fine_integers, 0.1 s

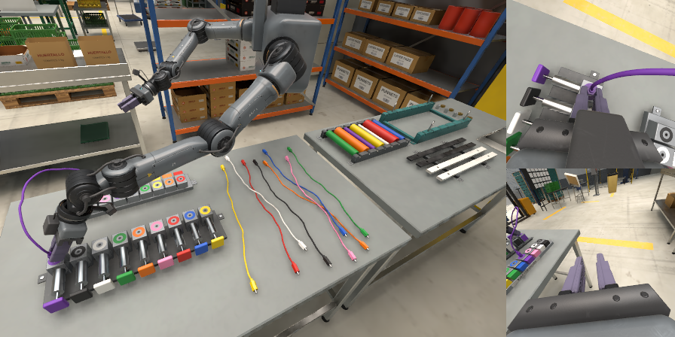R 670 35 169, 73 60 -33, 64 -77 1, 24. L 689 668 81, 50 29 -82, 50 -87 0, 14. Base. Camera 274 1046 678, -14 -75 -65, -99 13 7
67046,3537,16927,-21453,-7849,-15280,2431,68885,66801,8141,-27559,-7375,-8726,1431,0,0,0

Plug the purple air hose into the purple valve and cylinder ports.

67081,3523,16933,-21452,-7850,-15284,2431,68957,66767,8139,-27570,-7370,-8758,2931,11,7,1
